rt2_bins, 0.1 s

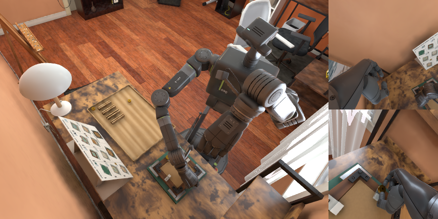R 502 41 54, 0 0 -100, 11 99 0, 10, tips 17 29 107, 18 63 108, 6 44 69, -10 41 61, -21 40 56. L 581 35 621, 0 0 -100, -97 25 0, 6, tips 17 -32 106, 18 -62 108, 6 -43 74, -10 -41 66, -22 -39 59. Base. Camera 893 35 1145, -53 -27 -81, -56 82 8

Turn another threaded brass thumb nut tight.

0 127 128 128 128 128 104 255 128 128 128 128 128 128 128 128 128 128 128 128 128 128 128 128 128 128 128 128 128 240 128 128 128 128 128 128 128 128 128 128 128 128 128 128 128 128 128 128
